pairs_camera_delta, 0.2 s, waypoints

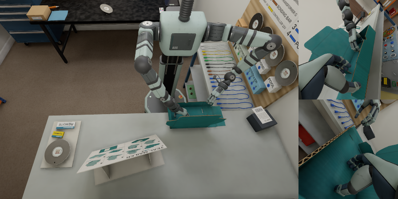R 220 120 1087, 0 63 78, 100 4 -3, 61, tips 11 4 104, 17 78 105, 3 76 105, -11 77 102. L 426 6 1090, -25 70 66, 63 -40 66, 44, tips 12 -11 105, 17 -68 105, 3 -68 105, -11 -68 102. Base. Camera 1874, 0 -50 -86

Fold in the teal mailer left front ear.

R: position x=-6 y=+6 z=+10 rotation rx=+0.3 ry=-0.5 rz=+0.4 grip=-1 thumb thumb_x=+2 thumb_y=+1 thumb_z=+0 index index_x=+0 index_y=-4 index_z=+1 middle middle_x=+0 middle_y=+0 middle_z=+0 ring ring_x=+0 ring_y=+0 ring_z=+0 | L: position x=+1 y=+12 z=+15 rotation rx=+0.0 ry=+0.5 rz=+0.4 grip=+1 thumb thumb_x=+0 thumb_y=+0 thumb_z=+0 index index_x=+0 index_y=+0 index_z=+0 middle middle_x=+0 middle_y=+0 middle_z=+0 ring ring_x=+0 ring_y=+0 ring_z=+0 | base forward=+0 left=+0 turn_left=+0.0
